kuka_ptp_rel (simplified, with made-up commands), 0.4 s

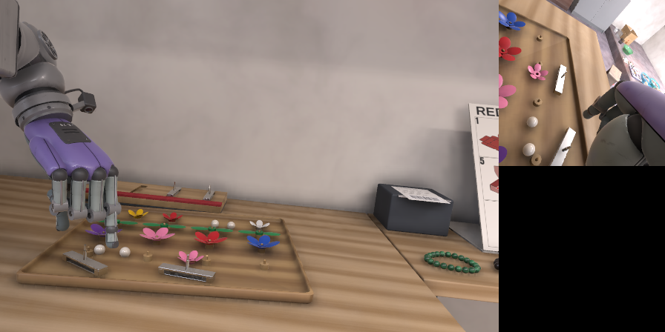R joints -20 84 43 -30 -107 126, 519 67 55, 1 0 -100, -33 -94 0, 49, tips 15 1 122, 15 94 121, 6 36 87, -8 31 78, -18 32 70. Torso joints 627. Base. Camera 107 -205 225, 97 18 -16, 20 -98 9

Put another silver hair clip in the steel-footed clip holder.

PTP_REL {A1 0.15, A2 -0.30, A3 -0.2, A4 0.53, A5 0.20, A6 0.64}
GRIP(48.4)
